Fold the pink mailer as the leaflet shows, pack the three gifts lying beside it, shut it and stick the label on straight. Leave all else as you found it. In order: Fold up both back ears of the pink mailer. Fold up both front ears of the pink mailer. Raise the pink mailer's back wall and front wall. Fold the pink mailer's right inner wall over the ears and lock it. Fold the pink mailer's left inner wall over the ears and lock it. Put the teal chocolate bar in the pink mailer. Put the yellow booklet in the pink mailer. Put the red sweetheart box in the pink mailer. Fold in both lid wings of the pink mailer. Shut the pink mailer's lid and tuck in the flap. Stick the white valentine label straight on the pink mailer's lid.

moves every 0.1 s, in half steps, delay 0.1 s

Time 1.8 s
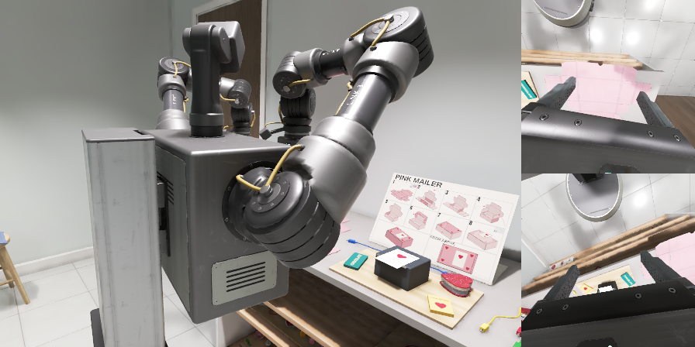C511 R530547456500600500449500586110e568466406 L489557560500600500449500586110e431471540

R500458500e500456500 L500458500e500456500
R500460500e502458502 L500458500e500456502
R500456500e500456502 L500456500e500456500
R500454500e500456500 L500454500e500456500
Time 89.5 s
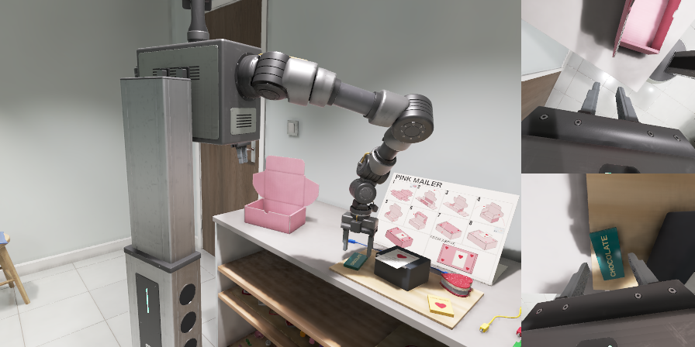C511 R591619510500600500583500444070e607504470 L486569650515598492449501414030e420476645

R500500498
hold
hold
hold
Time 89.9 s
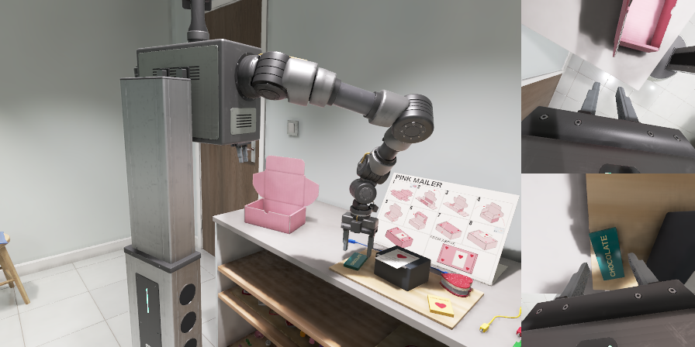C511 R591619510500600500583500444070e607504470 L486569650515598491447501415030e420475645

hold
R498498498 L498500498
R498496496 L496498496
hold
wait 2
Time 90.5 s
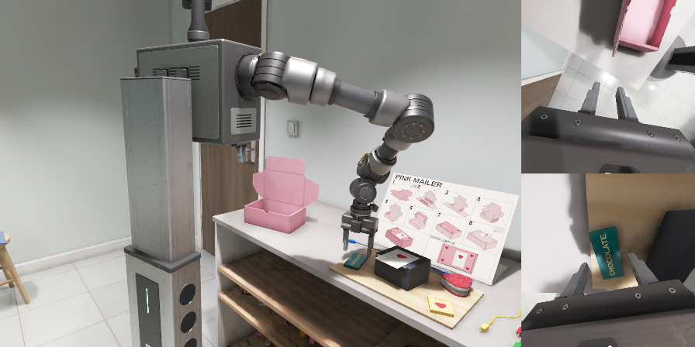C511 R591619509500600500583500444070e607503469 L485569650515598491447501415030e420475645

R500508500
R502518500500502500497
R502530500
R502534502
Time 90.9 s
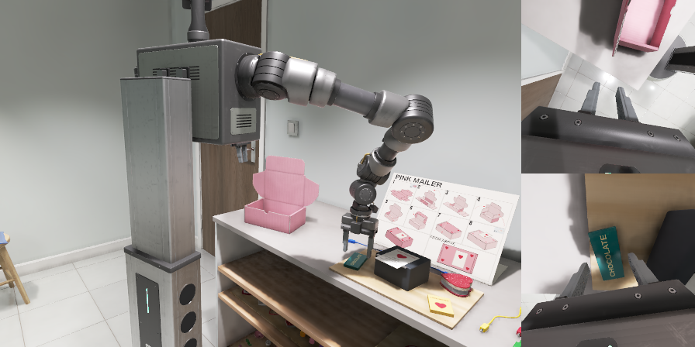C511 R591620509500600500583500444069e606504470 L485569650515598491447501415030e420475645

R502532502500502500497
R500522500
R500512500500500500497
R500504500
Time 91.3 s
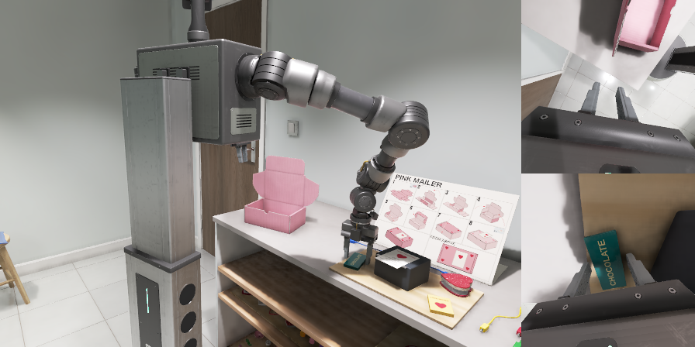C511 R591627509500600500582500443064e605508472 L486569650515598491447501415030e420475645

R500500500500500500497
hold
R500500498500500500497
hold
